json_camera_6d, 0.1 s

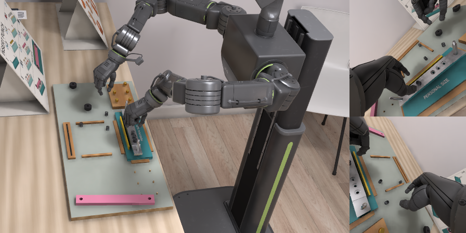R -245 -90 1805, -13 77 63, -72 36 -60, 11, tips 12 22 105, 13 56 105, 5 36 62, -8 34 56, -18 33 51. L -138 27 1727, -14 77 62, 97 -3 25, 18, tips 12 -18 104, 13 -60 106, 6 -37 62, -9 -34 55, -18 -33 50. Base. Camera 1208, 14 -77 -62
{"right": {"position": [-0.245, -0.090, 1.805], "rotation": [0.686, 0.527, -0.502, -0.716, 0.365, -0.596], "gripper": 0.011, "thumb": [0.012, 0.022, 0.105], "index": [0.013, 0.056, 0.105], "middle": [0.005, 0.036, 0.062], "ring": [-0.008, 0.034, 0.056], "little": [-0.018, 0.033, 0.051]}, "left": {"position": [-0.138, 0.027, 1.727], "rotation": [-0.213, -0.634, 0.744, 0.967, -0.028, 0.253], "gripper": 0.018, "thumb": [0.012, -0.018, 0.104], "index": [0.013, -0.060, 0.106], "middle": [0.006, -0.037, 0.062], "ring": [-0.009, -0.034, 0.055], "little": [-0.018, -0.033, 0.050]}, "base": [0.000, 0.000, 0.000]}

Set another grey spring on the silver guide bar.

{"right": {"position": [-0.237, -0.026, 1.788], "rotation": [0.569, 0.577, -0.586, -0.810, 0.272, -0.519], "gripper": 0.012, "thumb": [0.012, 0.022, 0.105], "index": [0.012, 0.056, 0.106], "middle": [0.005, 0.037, 0.061], "ring": [-0.008, 0.034, 0.055], "little": [-0.018, 0.033, 0.050]}, "left": {"position": [-0.133, -0.002, 1.676], "rotation": [-0.035, -0.629, 0.777, 0.990, 0.086, 0.115], "gripper": 0.018, "thumb": [0.012, -0.019, 0.104], "index": [0.012, -0.060, 0.105], "middle": [0.006, -0.037, 0.062], "ring": [-0.009, -0.034, 0.055], "little": [-0.018, -0.033, 0.050]}, "base": [0.000, 0.000, 0.000]}
